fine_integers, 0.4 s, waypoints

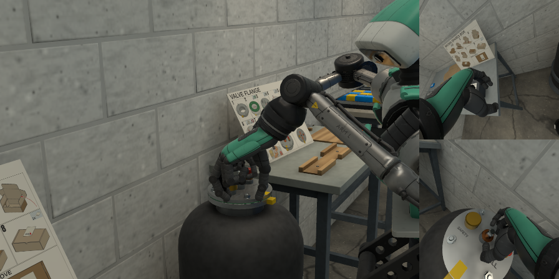R 519 -152 52, -4 21 -98, 100 9 -2, 28, tips 15 15 109, 17 72 108, 6 44 67, -10 41 59, -21 40 53. L 339 399 231, 0 -1 -100, -99 -17 1, 44, tips 15 -17 125, 24 -76 125, 6 -77 125, -10 -40 66, -22 -39 60. Base. Camera 90 1228 567, 34 -90 -26, -94 -34 -3
51923,-15207,5216,-20001,-21912,-1932,2831,1490,1482,10895,1662,7245,10822,623,4380,6660,-990,4095,5898,-2149,4027,5326,33907,39914,23139,23958,-20189,24,4420,1507,-1720,12452,2379,-7607,12539,643,-7675,12541,-959,-4037,6640,-2166,-3949,5956,0,0,0

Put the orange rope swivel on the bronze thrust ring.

51931,-15205,5251,-19992,-21895,-1898,2837,1595,1715,10652,1597,7672,10808,623,4380,7353,-991,4055,6396,-2134,3961,5745,33907,39935,23131,23957,-20189,25,4415,1513,-1727,12453,2382,-7610,12537,641,-7671,12544,-959,-4039,6651,-2134,-3951,5891,0,6,0
